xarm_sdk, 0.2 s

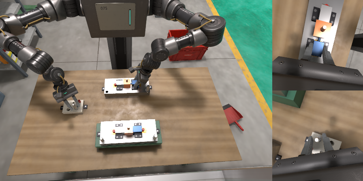R 573 -255 63, 43 25 -86, 50 -87 0, 30. L 436 96 70, -1 -36 -93, -100 1 0, 30. Camera 926 38 836, -49 7 -87, 7 100 3
right.set_servo_cartesian([573.0, -254.5, 63.0, -179.9, -30.1, 29.7])
right.set_gripper_position(232)
left.set_servo_cartesian([436.5, 96.4, 70.0, 179.9, -21.1, -90.6])
left.set_gripper_position(228)

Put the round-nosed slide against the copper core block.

right.set_servo_cartesian([573.1, -254.4, 63.0, -179.8, -30.1, 29.7])
left.set_servo_cartesian([436.5, 90.2, 69.8, 179.9, -21.3, -90.6])
left.set_gripper_position(0)
